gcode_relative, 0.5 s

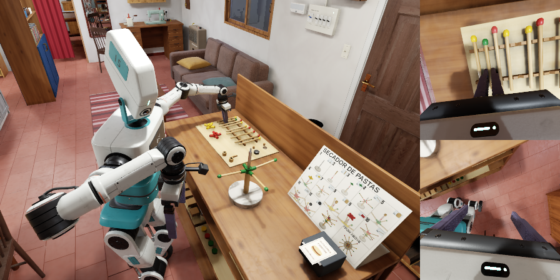R 294 -327 290, 0 0 -100, 0 -100 0, 128. L 401 752 25, 14 10 -98, 52 -85 -1, 9. Base. Camera 449 -853 949, -8 82 -56, 99 11 1

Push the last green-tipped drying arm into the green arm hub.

T2 G91 G1 X4.6 Y-40.0 Z40.5 A-2.7 B0.0 C-16.8 S0.0
